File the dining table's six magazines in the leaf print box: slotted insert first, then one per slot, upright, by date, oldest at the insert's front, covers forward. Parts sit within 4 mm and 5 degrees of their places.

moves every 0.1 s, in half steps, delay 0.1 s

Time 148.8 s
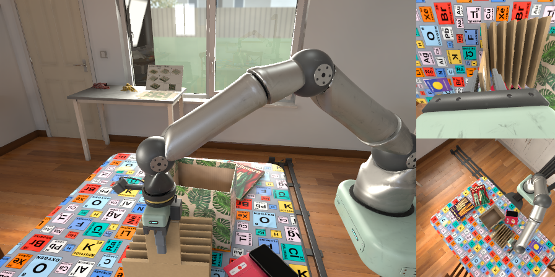C523 R474615360500600499507501600030e553521387

hold
R500500500
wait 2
R498482499
R497466497
R498474499
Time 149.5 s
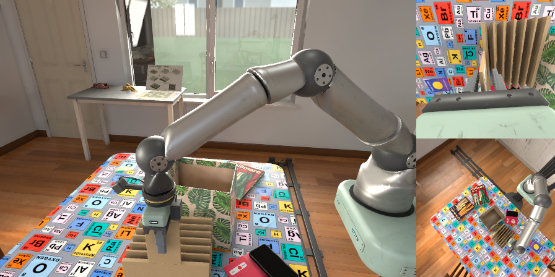C523 R474613360500600499507501600030e553520387

hold
hold
R500500500500500500470
hold
hold
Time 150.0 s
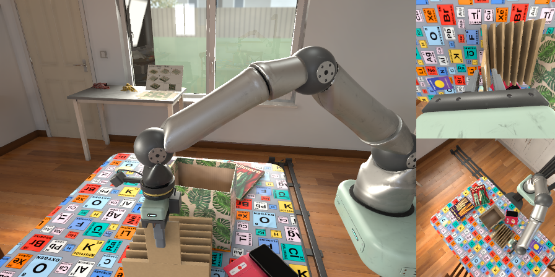C523 R474610360500600499507501600027e554519387

hold
R500500500500500500500
hold
hold
R500486500
R500470500
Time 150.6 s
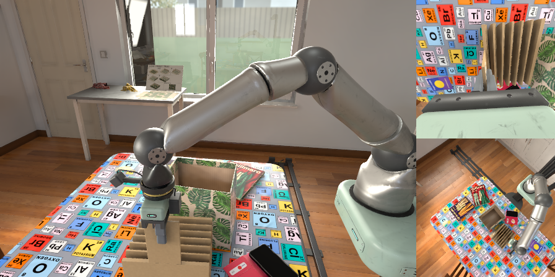C523 R474610360500600500507500600005e554519387

R499448502
R500432500
R501422493504502501500
R503416490504506501500
R504406485503506500500
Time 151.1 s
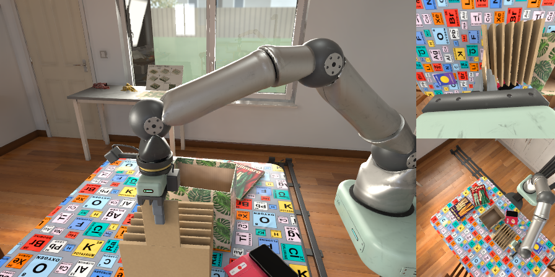C523 R474596359501600500508500600005e557515387

R504394488502506501500
R506390489503506503500
R509390492504506501500
R512392502504504501500
R511396514503504503500
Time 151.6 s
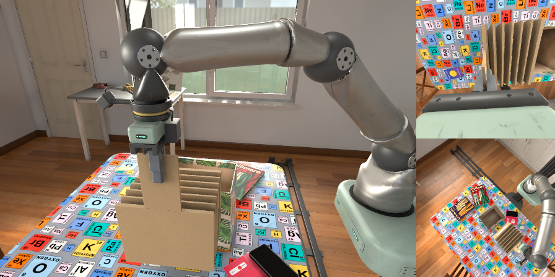C523 R476564356502600502515498599005e560512385

R511410522502504501500
R509434523
R504466514503502500500
hold
R500500500
